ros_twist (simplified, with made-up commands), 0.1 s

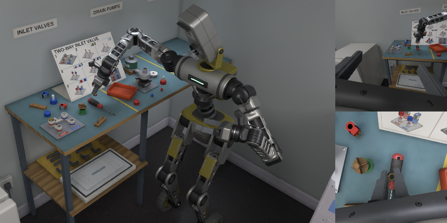R 329 -504 95, 17 -36 -92, -90 -44 0, 13. L 388 229 304, 28 -96 -7, -91 -25 -34, 110. Base. Camera 1414 821 1154, -66 -50 -57, -65 76 8

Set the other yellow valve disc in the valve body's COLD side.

right_twist: {linear: {x: 0.216, y: 0.033, z: 0.080}, angular: {x: -0.04, y: 0.02, z: 0.80}}
right_gripper: {position: 0.003}
left_twist: {linear: {x: 0.000, y: 0.000, z: 0.000}, angular: {x: 0.00, y: 0.00, z: 0.00}}
left_gripper: {position: 0.110}
cmd_vel: {linear: {x: 0.000, y: 0.000}, angular: {z: 0.00}}
